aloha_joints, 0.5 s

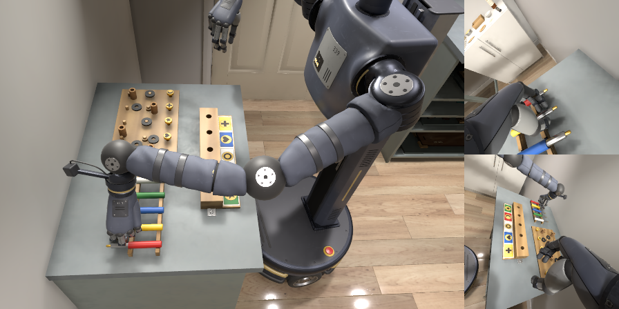R joints 72 83 -52 144 95 -68 16, 348 -208 226, 0 0 -100, 69 73 0, 35, tips 15 22 124, 24 72 125, 6 72 125, -10 40 67, -21 39 60. L joints 68 17 -57 46 34 -96 104, 695 254 24, 1 -24 -97, -13 -96 24, 18, tips 15 -30 124, 24 -63 126, 6 -63 125, -10 -40 66, -21 -39 60. Torso joints 678. Base. Camera 571 695 829, -19 -61 -77, -98 21 8
[1.180, 0.291, -1.000, 0.795, 0.591, -1.672, 1.811, 0.19, 0.015, -0.030, 0.124, 0.024, -0.063, 0.126, 0.006, -0.063, 0.125, -0.010, -0.040, 0.066, -0.021, -0.039, 0.060, 1.251, 1.443, -0.906, 2.507, 1.659, -1.180, 0.282, 0.37, 0.015, 0.022, 0.124, 0.024, 0.072, 0.125, 0.006, 0.072, 0.125, -0.010, 0.040, 0.067, -0.021, 0.039, 0.060, 0.678, 0.000, 0.000, 0.000]

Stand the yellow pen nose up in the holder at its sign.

[1.177, 0.284, -1.001, 0.782, 0.587, -1.660, 1.813, 0.00, 0.014, -0.033, 0.125, 0.024, -0.055, 0.126, 0.006, -0.053, 0.126, -0.010, -0.041, 0.066, -0.022, -0.039, 0.060, 1.251, 1.443, -0.906, 2.507, 1.659, -1.180, 0.282, 0.37, 0.015, 0.022, 0.124, 0.024, 0.072, 0.125, 0.006, 0.072, 0.125, -0.010, 0.040, 0.066, -0.021, 0.039, 0.060, 0.678, 0.000, 0.000, 0.000]
